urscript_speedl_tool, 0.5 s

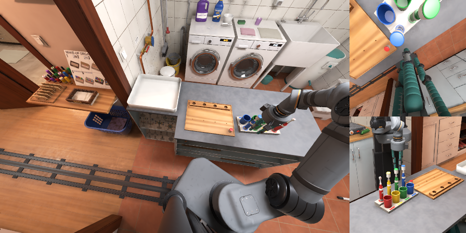R 506 670 296, 1 100 0, 100 -1 -2, 36. Base. Camera 840, 0 87 50, 100 0 0

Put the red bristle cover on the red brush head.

speedl(in_tool([0.065, -0.129, 0.165, -0.01, 0.00, 0.10]), a=5)
rq_move(183)
set_base([0.000, 0.000, 0.000])
